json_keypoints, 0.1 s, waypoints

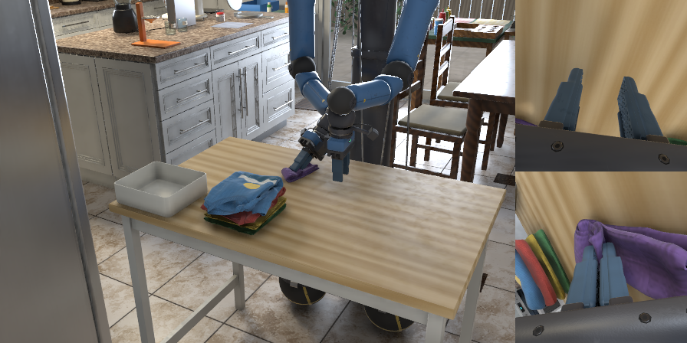R 454 -74 802, 69 -34 -64, -57 28 -77, 7. L 546 109 857, -7 0 -100, 100 0 -7, 39. Base. Camera 1888 572 1505, -80 -44 -41, -47 88 -3
{"right": {"points": [370.9, -33.1, 878.1, 461.7, -77.2, 812.0, 446.5, -69.8, 791.4]}, "left": {"points": [554.0, 108.9, 977.1, 574.9, 108.7, 855.3, 516.4, 108.9, 859.4]}, "base": [0.0, 0.0, 0.000]}

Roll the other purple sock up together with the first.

{"right": {"points": [377.5, -14.1, 875.8, 474.8, -39.9, 808.9, 457.7, -35.3, 788.0]}, "left": {"points": [553.4, 109.1, 977.6, 574.8, 108.8, 856.0, 516.3, 108.5, 859.8]}, "base": [0.5, -0.4, 0.000]}
